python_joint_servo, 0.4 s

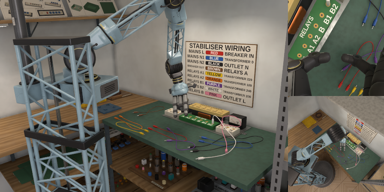R joints 51 55 33 114 100 -42 34, 578 -312 948, -5 -27 -96, -99 -13 9, 26, tips 0 -26 158, 30 122 160, 0 23 160, -30 125 157. Torso joints 706. Camera -857 -792 1505, 85 45 -29, 45 -89 -5
arm.servo_j([0.890, 0.965, 0.577, 1.987, 1.738, -0.733, 0.602])
arm.gripper.move(0.026)
arm.move_thumb(0.000, -0.026, 0.158)
arm.move_index(0.030, 0.122, 0.160)
arm.move_middle(0.000, 0.023, 0.160)
arm.move_ring(-0.030, 0.125, 0.157)
torso.move(0.706)

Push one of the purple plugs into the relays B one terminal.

arm.servo_j([1.149, 1.077, 0.760, 1.917, 2.164, -0.745, 0.345])
arm.gripper.move(0.025)
arm.move_index(0.030, 0.126, 0.156)
arm.move_ring(-0.030, 0.124, 0.157)
